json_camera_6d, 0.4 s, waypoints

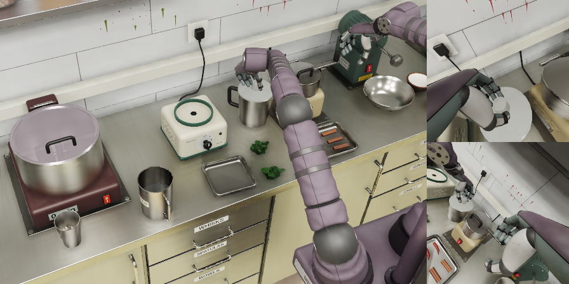R 479 -295 1851, -9 66 74, -68 -59 45, 49, tips 15 10 140, 21 74 141, 4 74 141, -12 74 136, -27 77 121. L 160 -213 1983, 26 59 76, 40 65 -64, 29, tips 17 -19 140, 22 -63 140, 3 -64 140, -12 -59 136, -27 -62 120. Camera 1399, 3 -72 -70
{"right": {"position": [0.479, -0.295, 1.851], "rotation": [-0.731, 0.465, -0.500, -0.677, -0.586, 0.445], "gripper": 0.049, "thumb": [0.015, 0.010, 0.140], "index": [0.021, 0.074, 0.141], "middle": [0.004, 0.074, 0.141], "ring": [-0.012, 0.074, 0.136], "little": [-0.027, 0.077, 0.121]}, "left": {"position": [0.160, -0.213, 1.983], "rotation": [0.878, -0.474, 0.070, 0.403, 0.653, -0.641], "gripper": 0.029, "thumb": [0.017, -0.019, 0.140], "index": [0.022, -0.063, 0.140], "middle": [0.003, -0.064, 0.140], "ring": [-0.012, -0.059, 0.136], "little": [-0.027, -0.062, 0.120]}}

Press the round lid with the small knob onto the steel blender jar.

{"right": {"position": [0.480, -0.295, 1.852], "rotation": [-0.731, 0.465, -0.499, -0.677, -0.586, 0.446], "gripper": 0.049, "thumb": [0.015, 0.010, 0.140], "index": [0.021, 0.075, 0.141], "middle": [0.004, 0.074, 0.141], "ring": [-0.012, 0.074, 0.136], "little": [-0.027, 0.077, 0.121]}, "left": {"position": [0.159, -0.213, 1.983], "rotation": [0.878, -0.474, 0.069, 0.402, 0.652, -0.643], "gripper": 0.078, "thumb": [0.014, 0.015, 0.141], "index": [0.022, -0.104, 0.137], "middle": [0.003, -0.096, 0.139], "ring": [-0.013, -0.083, 0.138], "little": [-0.028, -0.073, 0.122]}}
